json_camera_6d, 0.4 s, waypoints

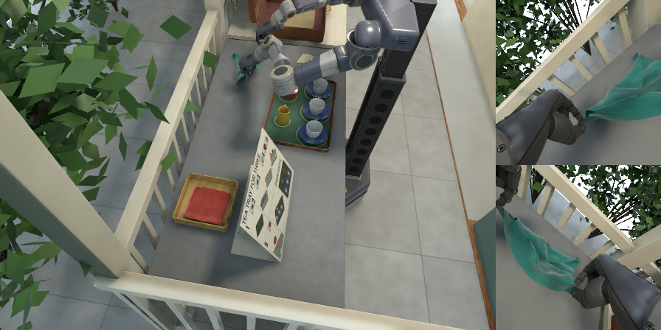R 78 -656 1872, -4 57 82, -100 -9 2, 0, tips 16 40 123, 17 55 124, 7 45 63, -10 43 56, -22 42 51. L -4 -461 1737, -5 58 82, 97 22 -10, 0, tips 16 -39 123, 17 -55 123, 7 -45 63, -10 -43 56, -22 -42 51. Base. Camera 1270, 0 -57 -82
{"right": {"position": [0.078, -0.656, 1.872], "rotation": [-0.088, 0.819, -0.566, -0.995, -0.095, 0.018], "gripper": 0.000, "thumb": [0.016, 0.040, 0.123], "index": [0.017, 0.055, 0.124], "middle": [0.007, 0.045, 0.063], "ring": [-0.010, 0.043, 0.056], "little": [-0.022, 0.042, 0.051]}, "left": {"position": [-0.004, -0.461, 1.737], "rotation": [0.243, -0.786, 0.568, 0.969, 0.225, -0.104], "gripper": 0.000, "thumb": [0.016, -0.039, 0.123], "index": [0.017, -0.055, 0.123], "middle": [0.007, -0.045, 0.063], "ring": [-0.010, -0.043, 0.056], "little": [-0.022, -0.042, 0.051]}, "base": [0.000, 0.000, 0.000]}

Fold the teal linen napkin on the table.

{"right": {"position": [0.069, -0.669, 1.853], "rotation": [-0.120, 0.815, -0.567, -0.992, -0.125, 0.029], "gripper": 0.000, "thumb": [0.016, 0.045, 0.121], "index": [0.017, 0.050, 0.122], "middle": [0.007, 0.045, 0.063], "ring": [-0.010, 0.043, 0.056], "little": [-0.022, 0.042, 0.052]}, "left": {"position": [-0.003, -0.471, 1.716], "rotation": [0.215, -0.790, 0.574, 0.975, 0.205, -0.084], "gripper": 0.000, "thumb": [0.016, -0.043, 0.122], "index": [0.017, -0.051, 0.122], "middle": [0.007, -0.045, 0.063], "ring": [-0.011, -0.043, 0.056], "little": [-0.021, -0.042, 0.052]}, "base": [0.000, 0.000, 0.000]}
